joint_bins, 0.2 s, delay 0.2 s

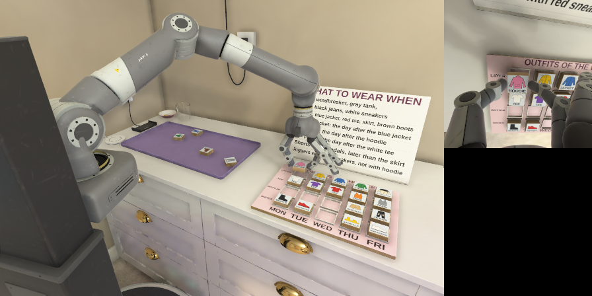R joints 21 61 -54 79 29 73 3, 461 -528 63, -2 -6 -100, -24 -97 6, 41, tips 0 -34 176, 30 119 162, 0 31 178, -30 116 164. Torso joints 732. Base. Camera -382 -500 533, 85 26 -45, 27 -96 -4

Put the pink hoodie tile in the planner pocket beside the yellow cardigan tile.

128 128 128 128 128 128 128 63 128 128 128 128 128 128 128 128 128 128 128 128 128 128 128 128
